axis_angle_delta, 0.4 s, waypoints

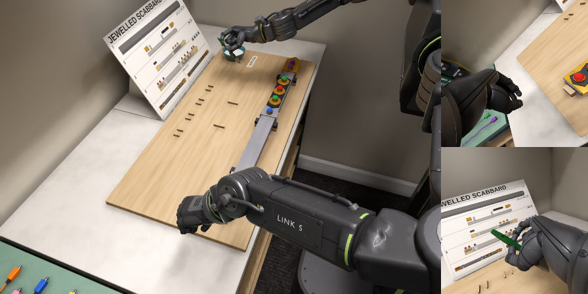R 620 -177 160, 59 57 -57, 73 -68 7, 3, tips 15 27 90, 19 47 92, 5 38 53, -8 36 47, -19 35 43. L 434 431 127, 0 0 -100, -100 0 0, 4, tips 13 -31 104, 20 -48 105, 5 -48 105, -8 -34 55, -18 -33 49. Base. Camera 237 763 744, 28 -64 -71, -93 -37 -3

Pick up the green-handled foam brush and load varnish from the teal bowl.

right position: -6.1 10.1 1.0; rotation: 0.71 -0.38 0.60 11.5; gripper: 0.1; thumb: 0.2 1.0 -0.4; index: -0.1 -1.0 -0.6; middle: 0.0 0.0 0.0; ring: -0.1 0.0 0.0; little: 0.0 0.0 -0.1
left position: 0.0 0.0 0.0; rotation: 0.94 0.27 0.22 0.2; gripper: 0.4; thumb: 0.0 0.0 0.0; index: 0.0 0.0 0.0; middle: 0.0 0.0 -0.1; ring: 0.0 0.0 0.0; little: 0.0 0.0 0.0
base: 0.0 0.0 0.0
